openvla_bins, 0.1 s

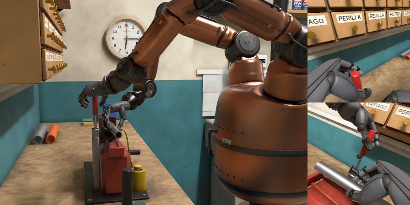R -142 85 1126, -8 89 -45, -92 -24 -32, 18, tips 12 19 104, 17 50 104, 3 49 105, -11 49 103. L -198 0 1091, -17 64 75, 98 18 7, 32, tips 13 -17 104, 18 -62 105, 4 -62 105, -10 -62 102. Camera 1301, 0 -99 -13

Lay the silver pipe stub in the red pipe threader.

128 133 130 128 130 130 9 128 128 128 128 128 128 128 128 128 128 128 128 128 128 128 128 128 128 102 128 128 128 128 128 128 128 128 128 128 128 128
